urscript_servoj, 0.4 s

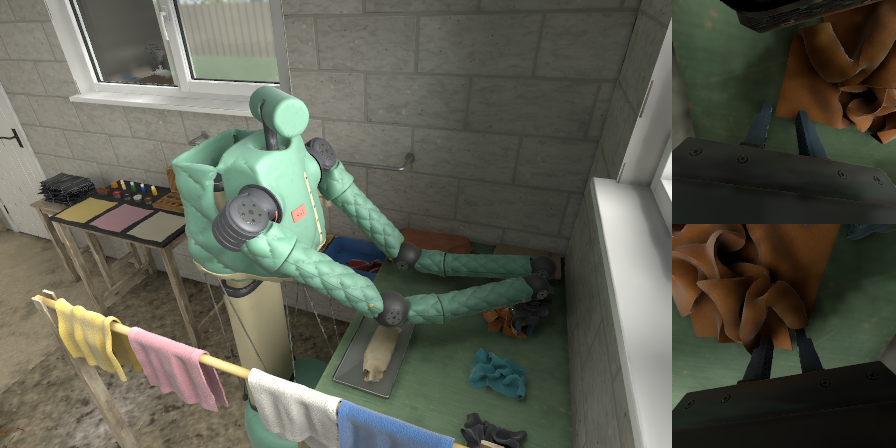R joints 47 -14 -33 47 15 -94 -78, 906 181 822, 0 -1 -100, 93 37 0, 30. L joints 37 7 -4 67 8 -103 -93, 928 299 821, 0 0 -100, -100 7 0, 32. Torso joints 818. Base. Camera 765 -1029 1974, -37 77 -53, 92 40 -6
servoj([0.8262, -0.2469, -0.5751, 0.8289, 0.2571, -1.6421, -1.3640]) # right
rq_move(186) # right
servoj([0.6435, 0.1141, -0.0711, 1.1693, 0.1337, -1.7939, -1.6197]) # left
rq_move(180) # left
set_torso([0.818])
set_base([0.000, 0.000, 0.0000])

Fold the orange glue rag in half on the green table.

servoj([0.8271, -0.2498, -0.5760, 0.8122, 0.2563, -1.6277, -1.3655]) # right
servoj([0.6434, 0.1141, -0.0722, 1.1586, 0.1340, -1.7830, -1.6202]) # left
